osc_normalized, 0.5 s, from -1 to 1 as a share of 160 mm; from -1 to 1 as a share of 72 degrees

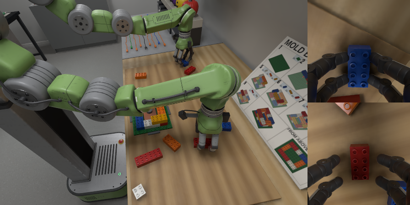R 599 -284 859, 0 0 -100, 21 98 0, 51, tips 19 -33 147, 18 33 147, -18 33 147, -18 -33 147. L 654 256 834, 0 0 -100, 88 48 0, 26, tips 19 21 146, 18 -21 146, -18 -21 146, -18 21 146. Base. Camera 439 -561 1356, 1 70 -72, 99 -10 -9

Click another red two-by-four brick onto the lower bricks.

[0.000, 0.000, 0.000, 0.000, 0.000, 0.000, 0.20, 0.000, 0.000, 0.000, 0.000, 0.000, 0.000, 0.000, 0.000, 0.000, 0.000, 0.000, 0.000, -0.026, -0.032, 0.093, 0.000, 0.001, 0.014, 0.84, 0.000, -0.045, -0.034, 0.000, 0.056, -0.058, 0.000, 0.057, -0.059, 0.000, -0.053, -0.053, 0.000, 0.000, 0.000]
